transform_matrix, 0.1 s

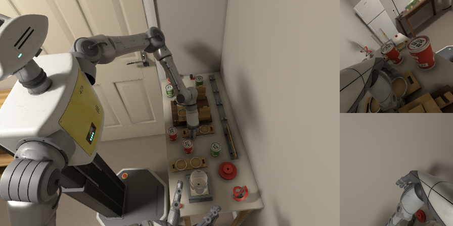R 476 -256 1266, 54 84 1, 78 -49 -38, 104, tips 9 -10 133, 25 112 135, 7 113 135, -11 113 131. L 476 240 816, 0 -2 -100, -11 99 -2, 57, tips 12 -11 134, 26 -84 135, 7 -84 135, -11 -43 71. Base. Camera 464 -420 1894, -8 60 -80, 99 0 -11
right matrix: 0.320 0.779 0.538 0.476 -0.213 -0.495 0.843 -0.256 0.923 -0.385 0.008 1.266; gripper: 0.104; thumb: 0.009 -0.010 0.133; index: 0.025 0.112 0.135; middle: 0.007 0.113 0.135; ring: -0.011 0.113 0.131
left matrix: -0.994 -0.112 0.005 0.476 -0.112 0.993 -0.024 0.240 -0.002 -0.024 -1.000 0.816; gripper: 0.057; thumb: 0.012 -0.011 0.134; index: 0.026 -0.084 0.135; middle: 0.007 -0.084 0.135; ring: -0.011 -0.043 0.071
base: 0.000 0.000 0.000

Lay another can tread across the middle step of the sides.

right matrix: 0.321 0.779 0.539 0.476 -0.214 -0.494 0.843 -0.256 0.923 -0.385 0.008 1.266
left matrix: -0.994 -0.110 0.006 0.476 -0.110 0.993 -0.030 0.240 -0.003 -0.030 -1.000 0.815; gripper: 0.040; thumb: 0.014 -0.036 0.130; index: 0.025 -0.075 0.134; middle: 0.007 -0.076 0.133; ring: -0.011 -0.043 0.068
